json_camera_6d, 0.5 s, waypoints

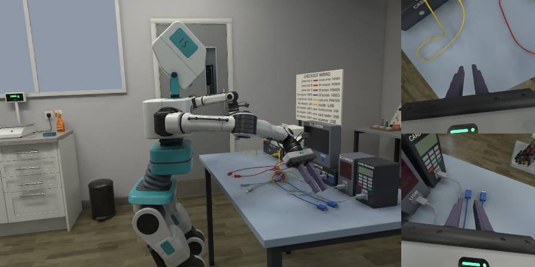R 457 211 1065, 36 78 -52, -89 12 -44, 29. L 231 26 1732, 15 98 13, -20 16 -97, 22. Base. Camera 444, -5 -99 -15
{"right": {"position": [0.457, 0.211, 1.065], "rotation": [0.275, -0.619, -0.735, -0.892, 0.122, -0.436], "gripper": 0.029}, "left": {"position": [0.231, 0.026, 1.732], "rotation": [0.968, -0.117, -0.223, -0.203, 0.157, -0.967], "gripper": 0.022}, "base": [0.000, 0.000, 0.000]}

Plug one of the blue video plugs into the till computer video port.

{"right": {"position": [0.475, 0.231, 1.032], "rotation": [0.293, -0.580, -0.760, -0.894, 0.117, -0.433], "gripper": 0.029}, "left": {"position": [0.231, 0.026, 1.732], "rotation": [0.968, -0.117, -0.223, -0.203, 0.156, -0.967], "gripper": 0.022}, "base": [0.000, 0.000, 0.000]}
